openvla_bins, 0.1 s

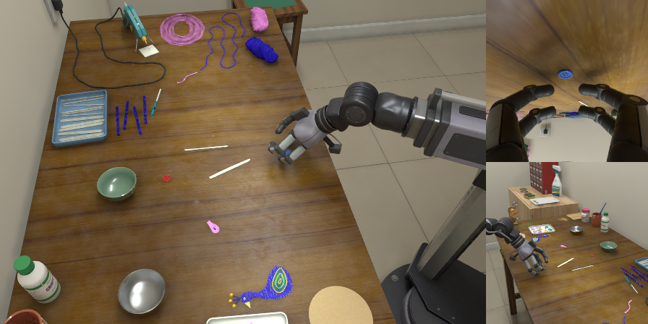R 87 -45 1012, -62 30 73, -37 71 -60, 33, tips 18 -25 131, 18 24 131, -18 25 131, -18 -25 131. Camera 1521, 1 -64 -77

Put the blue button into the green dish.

129 129 129 127 129 127 66 128 128 128 128 128 128 128 128 128 128 128 128
